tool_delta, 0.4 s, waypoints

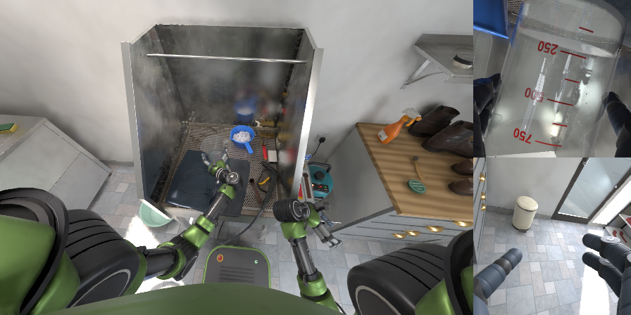R 363 654 109, 78 40 -48, -28 -47 -84, 67, tips 0 -43 146, 12 42 147, -12 42 146. L -120 693 520, -19 15 97, -96 18 -22, 113, tips 0 67 147, 12 -60 149, -12 -67 148. Base. Head 5 55. Camera 1650, 0 82 57, 100 0 0

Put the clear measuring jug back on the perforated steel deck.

R500500500500500500499t500500500i500500500m500500500 L489520620467500494486t500477504i500529501m500511503 E499500
